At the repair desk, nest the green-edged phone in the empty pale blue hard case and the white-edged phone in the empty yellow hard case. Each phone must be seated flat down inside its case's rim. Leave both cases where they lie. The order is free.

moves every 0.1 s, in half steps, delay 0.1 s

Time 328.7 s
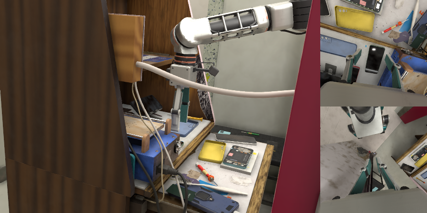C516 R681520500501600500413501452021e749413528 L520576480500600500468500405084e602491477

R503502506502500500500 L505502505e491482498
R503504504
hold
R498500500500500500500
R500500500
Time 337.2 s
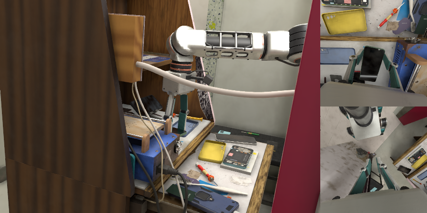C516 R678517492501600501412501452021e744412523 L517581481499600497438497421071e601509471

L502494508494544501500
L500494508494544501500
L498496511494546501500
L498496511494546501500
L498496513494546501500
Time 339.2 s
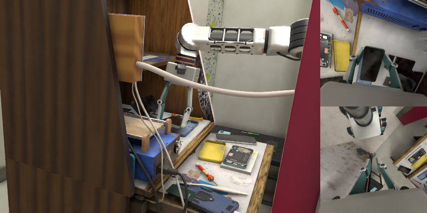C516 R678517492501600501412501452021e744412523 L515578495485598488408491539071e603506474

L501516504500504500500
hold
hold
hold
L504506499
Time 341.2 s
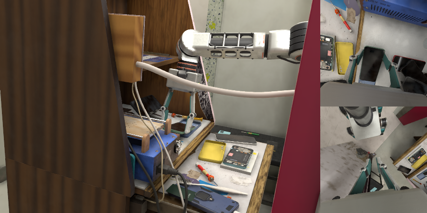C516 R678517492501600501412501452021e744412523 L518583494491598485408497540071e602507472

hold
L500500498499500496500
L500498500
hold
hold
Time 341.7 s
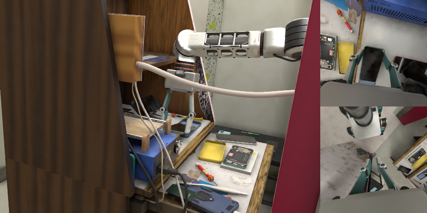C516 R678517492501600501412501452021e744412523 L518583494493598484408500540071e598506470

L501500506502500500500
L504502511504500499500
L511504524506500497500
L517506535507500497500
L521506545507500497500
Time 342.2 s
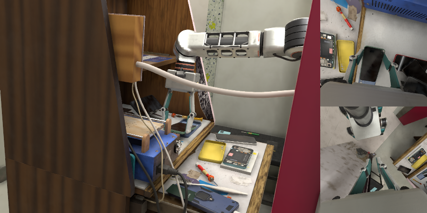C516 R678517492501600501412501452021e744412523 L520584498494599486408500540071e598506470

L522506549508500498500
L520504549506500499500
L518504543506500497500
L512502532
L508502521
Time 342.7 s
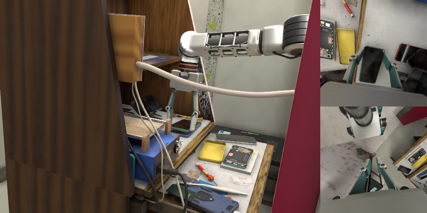C516 R678517492501600501412501452021e744412523 L524585507496599490408500540071e596503468

L504504509506500499500
L501508504509500496500
L500512502511500496500
L498510498511500496500
L500508500509500496500
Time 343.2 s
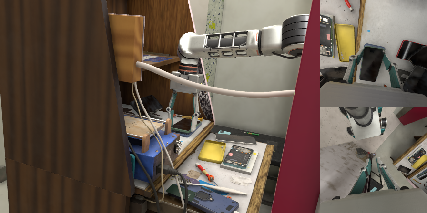C516 R678517492501600501412501452021e744412523 L524587508498600496408500540071e596504468

L500506500507500497500
L498504502
L494502501
L491500504
L491500504
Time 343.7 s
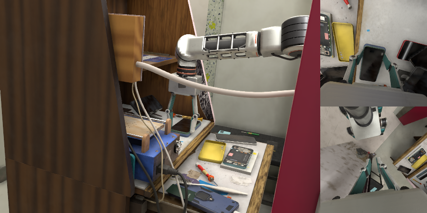C516 R678517492501600501412501452021e744412523 L524588509500600499408500540071e594504466

hold
hold
hold
hold
hold
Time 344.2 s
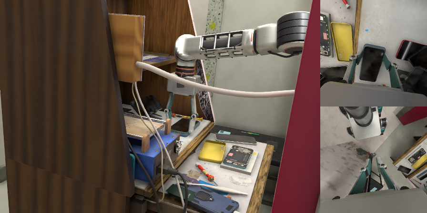C516 R678517492501600501412501452021e744412523 L523588509499600498408500540071e590503462

L500500500502500500510
L500500502500500500508
hold
hold
L500498498
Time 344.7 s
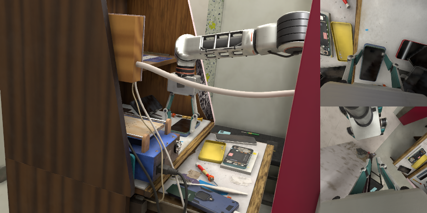C516 R678517492501600501412501452021e744412523 L523588509499600498408500540080e590502462

L500492498
L504486499502500500460
L506488499502500500460
L508496498502500500462
L506504497
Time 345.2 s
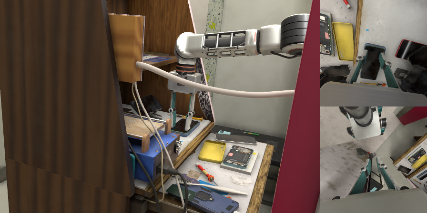C516 R678517492501600501412501452021e744412523 L523586509500600500408500540040e595504468

L504510499
L502512498
L500514500
L500510498
hold
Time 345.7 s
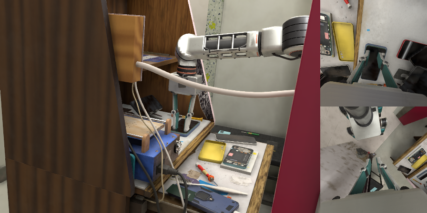C516 R678517491501600501412501452021e744411523 L524588509500600500408500540028e595505467

hold
hold
L502490498500498500506
L504470497500494500539
L509450496500484500500
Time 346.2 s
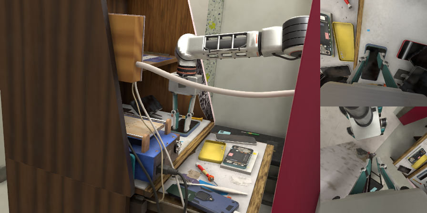C516 R678518492501600501412501452021e744412523 L524586508500600500408500539038e597505469

L515442495500474500540
L517450495500474500522
L515464495500478500500
L509480496500486498500
L506490497
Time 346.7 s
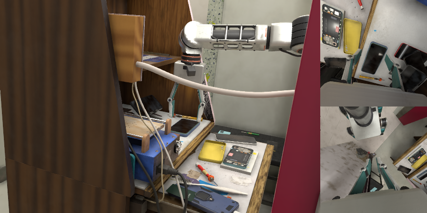C516 R678517492501600501412501452021e744412523 L527577507500600501403500524084e606503477

hold
hold
hold
hold
L497500494498496500500
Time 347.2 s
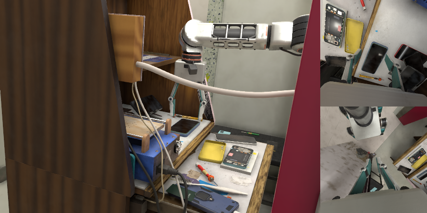C516 R678517492501600501412501452021e744412523 L527576507501600500403500523084e605503477

L493500485498486500500
L491500475498476502500e502518498
L487498464496464503500e505526493
L486496458497456505500e504536491
L482492457497446505500e501536484
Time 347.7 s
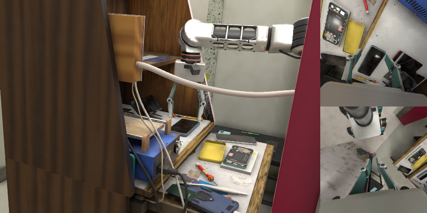C516 R678517492501600501412501452021e744412523 L525576502499600498400499504084e606506476

L482488457497438507500e504544479
L484482460500434510500e504552479
L488476470502430512500e508556476
L495472485507430513500e509560474
L506470501509432513500e508560470
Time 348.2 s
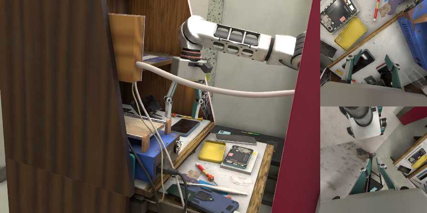C516 R678517492501600501412501452021e744412523 L522572494493600497411492455084e607517471

L522476520510438512500e514564467
L550498547510450510500e524568467
L580524568507464505500e535572469
L607548581506476501500e545574469
L626560582506482497500e547572469
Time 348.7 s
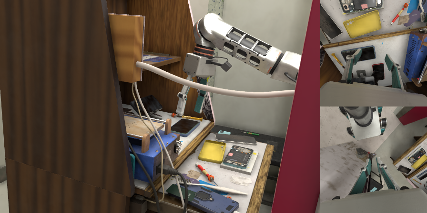C516 R678518492501600501412501452021e744412523 L534572504486599499433490427084e613532464

L639566577507486493500e549568466
L647568568506488489500e547562467
L649566557504492487500e545554467
L643562544501494485500e541546470
L633556534501496485500e536538473
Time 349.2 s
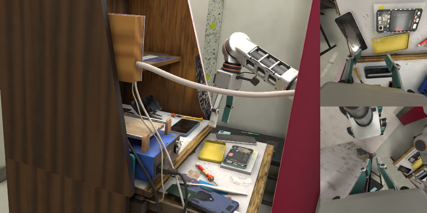C516 R678517492501600501412501452021e744412523 L565586518492600501439495421084e623546457

L614546523499496486500e530532476
L592536515500498488500e523524481
L565526508498498490500e514516487
L537514503e507508493
hold
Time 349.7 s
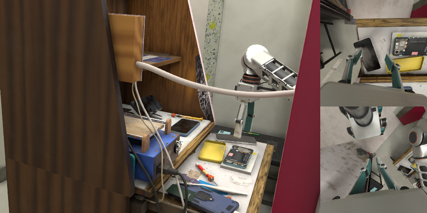C516 R678517492501600501412501452021e744412523 L584594522499600500441499419084e628551454

hold
hold
L498500500
hold
L503502504500496500504
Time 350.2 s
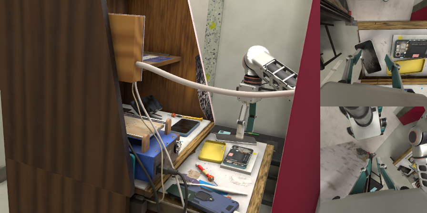C516 R678517492501600501412501452021e744412523 L584594522500600500441500419084e628551453

L508504509502490500500
L515510515502480500500
L523514522500470500500
L527516525500464500500
L527516525500464500500
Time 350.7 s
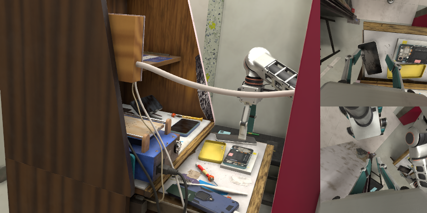C516 R678517492501600501412501452021e744412523 L587596525500600500454500411088e634550457

L522514520500470502500e527496515
L517514513500478502500
L510514508
L505518503500494500500
L502518502
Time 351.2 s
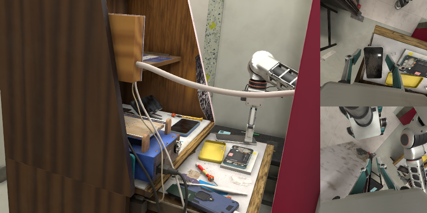C516 R678517492501600501412501452021e744412523 L591599528500600500469500405088e638549460

L500518502
L500514498
L496510489
L494504481500500500497
L491500475
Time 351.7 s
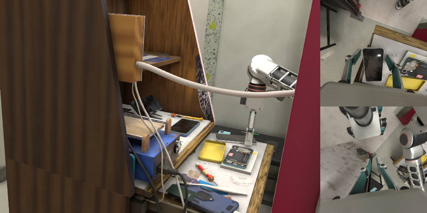C516 R678517492501600501412501452021e744412523 L590602527500600500469500405088e639550459

L492500477500500500496
L491500475
L494502479
L495500487
hold
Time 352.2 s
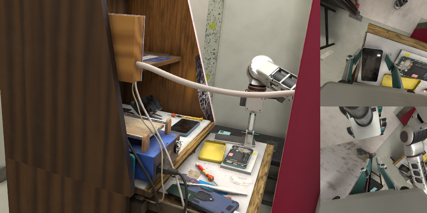C516 R678517492501600501412501452021e744412523 L589602522500600500469500405084e639553456

hold
hold
L502500502500494500500
L503498504500490500500
L505498505500486500500
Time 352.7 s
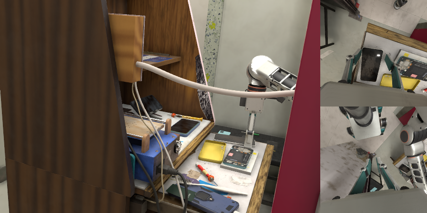C516 R678517492501600501412501452021e744412523 L589602522500600500471500404084e639552456

L505498505500488500500
L505498503500492500500
hold
hold
L500500502500500500477
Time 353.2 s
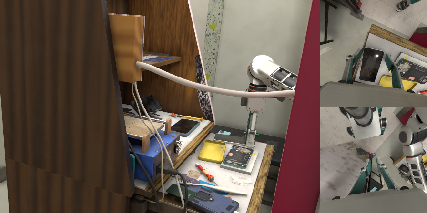C516 R678517492501600501412501452021e744412523 L590601523500600500477500403084e640552457

hold
hold
hold
hold
hold
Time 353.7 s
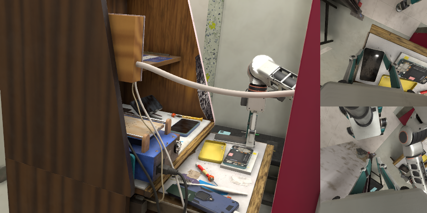C516 R678517492501600501412501452021e744412523 L590601523500600500477500403071e640552457

hold
L500492500
L502482500
L502472500
L502466500
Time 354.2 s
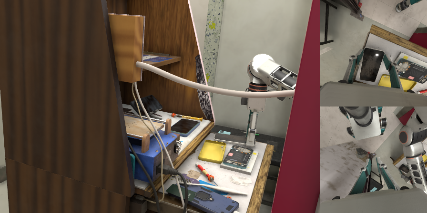C516 R678517492501600501412501452021e744412523 L590599523500600500477500403071e640552457

L502468500e501496506
L502474500e506496509
Le508496509
L500492500
hold
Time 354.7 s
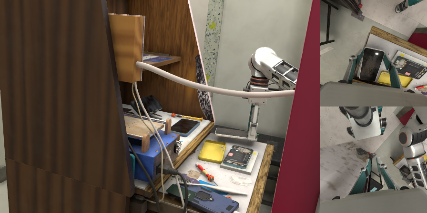C516 R678517492501600501412501452021e744412523 L590594523500600500477500403071e640551458

hold
hold
L496498489500508500500
L491498475500518500500
L484496460500530498500
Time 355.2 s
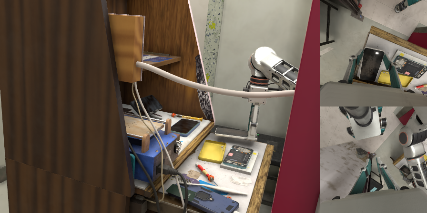C516 R678517492501600501412501452021e744412523 L590594521500600500473500404071e639552457

L481496453497538496500
L476494448497542496500e450516451
L473496446497544496500e443514446
L471496446497544496500e440512440
L471496446497544496500e438508441
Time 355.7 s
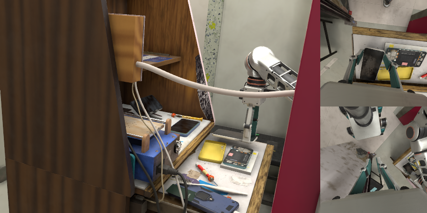C516 R678517492501600501412501452021e744412523 L585593510502600498445500417071e630555446

L469496447497544496500
L468494449499546496500
L466496450497546496500
L466496451497544496500
L464494452497544496500e437486445
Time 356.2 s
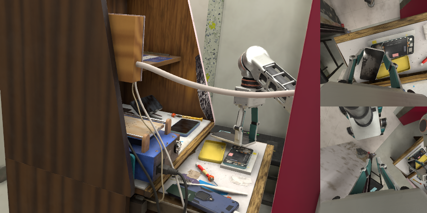C516 R678517492501600501412501452021e744412523 L578593499504600495420500440071e617555434

L463494454499544496500e437482445
L460494451499544496500
L458496449499544496500
L453496448497544496500
L449496447497546496500
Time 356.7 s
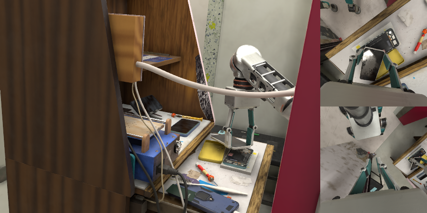C516 R678517492501600501412501452021e744412523 L569592488505600492405502470071e605552423

L447494445497544496500
L447494445499544496500
L446494449499544496500
L446496451497544496500
L447496455497544496500
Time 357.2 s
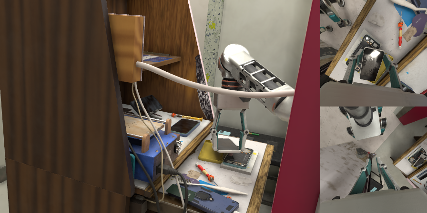C516 R678517492501600501412501452021e744412523 L557591477505599489400505503071e598547415

L449496459498540498500
L457498467498530498500
L463500477498520498500
L466504490496510499500
L467506496494504499500
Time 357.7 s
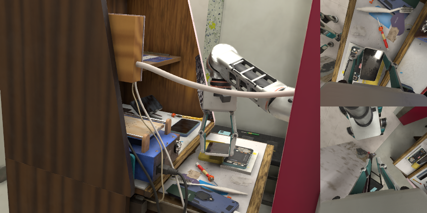C516 R678517492501600501412501452021e744412523 L548591470504599485403508524071e594544413

L478504500
hold
hold
hold
hold
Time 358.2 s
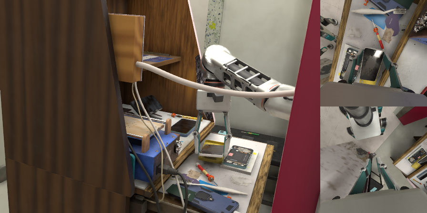C516 R678517492501600501412501452021e744412523 L545592470504598483403508525071e593542415

L498506500
L496512501502502498500
L494512501
L494506503
L493502503
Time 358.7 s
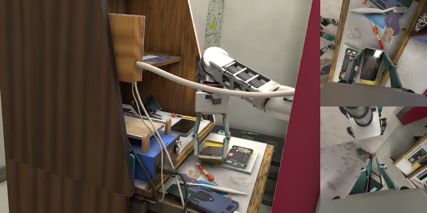C516 R678517492501600501412501452021e744412523 L544594471505599484404509525071e593543416

L493498503500500502500
L494500501501500504500
L498500500501500506500
L500502498503502507500
L500502500504502509500
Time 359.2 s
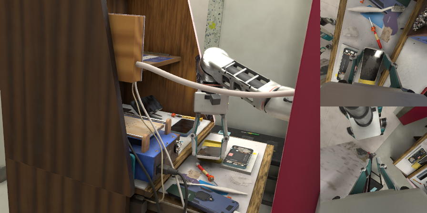C516 R678517492501600501412501452021e744412523 L543594471502599484404506526071e594544417

L500502500504502509500
L502502500502502508500e508510488
Le504504491
L500500500500500502500
hold
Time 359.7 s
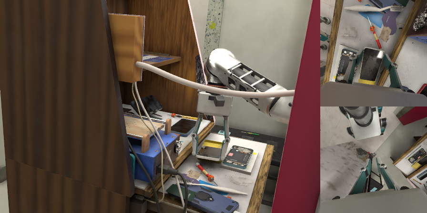C516 R678517492501600501412501452021e744412523 L544594471496599485404501527071e596546415

hold
L501502506502500500500
L505504513504500499500
L509506527506500499500
L511506537506500499500
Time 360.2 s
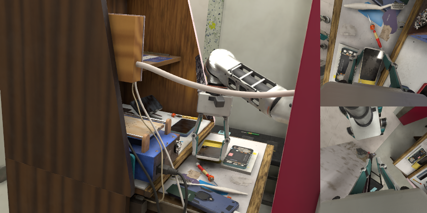C516 R678517492501600501412501452021e744412523 L544595473497599488404500527071e598547416

L517506546506498499500
L520506551506496499500e513504534
L522504549506494499500
L520504543506494499500
L516502532504492499500
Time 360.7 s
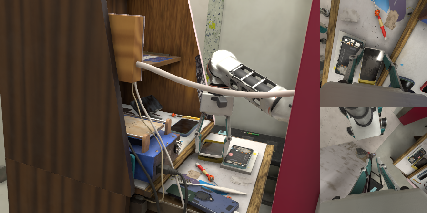C516 R678517492501600501412501452021e744412523 L548596483498600491403500524071e600548423

L514500520504492499500
L510500508
hold
hold
hold
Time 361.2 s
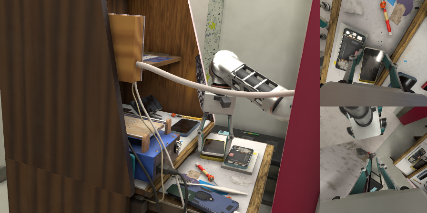C516 R678517492501600501412501452021e744412523 L550597485498600493402500520071e602549425

L503498506
L504498511
L505498517
L503498518
L501498516
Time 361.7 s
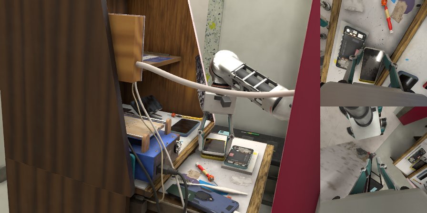C516 R678517492501600501412501452021e744412523 L551597488499600493402500520071e602548427

L500498510
hold
hold
hold
L503498504
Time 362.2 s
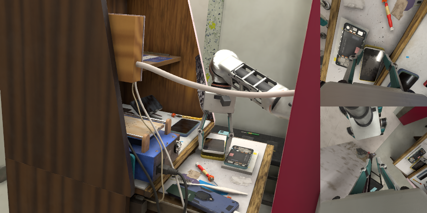C516 R678517492501600501412501452021e744412523 L551597489499600493402500520071e602548428

L503498506
L502498508
L502500508
L502500508
hold
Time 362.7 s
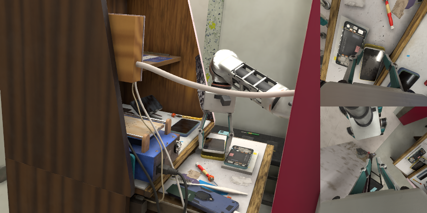C516 R678517492501600501412501452021e744412523 L551597490499600493402500520071e603548430

L501498504
hold
hold
hold
L500500500502498500500
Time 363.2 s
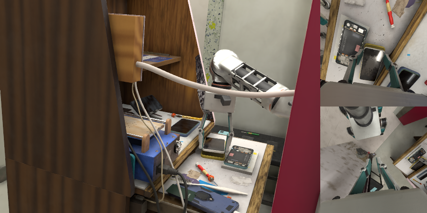C516 R678517492501600501412501452021e744412523 L551597491499600493402500520071e603548430

L499504496504498499500
L499508496508500498500
L499512496510500498500
L500510498510500498500
L500506498
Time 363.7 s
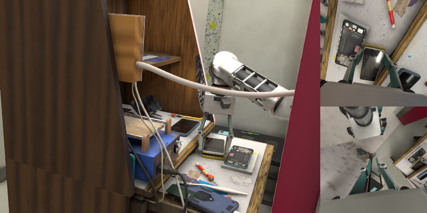C516 R678517492501600501412501452021e744412523 L551598490500600498402500520071e605550429

L500502500502500500510
L500502500500500500506
hold
hold
hold
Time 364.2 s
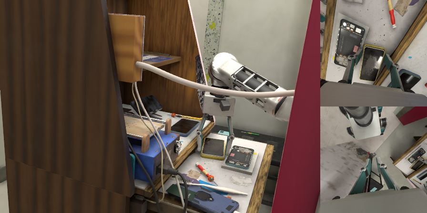C516 R678517492501600501412501452021e744412523 L551599490500600498402500520078e605550429

hold
L502498500
L502494500
L502490500
L500486500
